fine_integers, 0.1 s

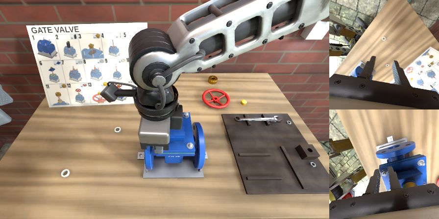R 297 13 158, 0 0 -100, 100 -5 0, 21. L 301 284 274, 0 0 -100, 87 50 0, 43. Base. Head 0 49. Camera 118 0 476, 66 0 -75, 0 -100 0
29735,1316,15838,22775,21619,-53,2139,30122,28371,27358,15746,27173,18,4269,0,0,0,1,8492

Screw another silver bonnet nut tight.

29506,1321,15898,17284,26213,-47,2696,30112,28372,27357,15744,27173,17,4269,2,1,0,-3,8491
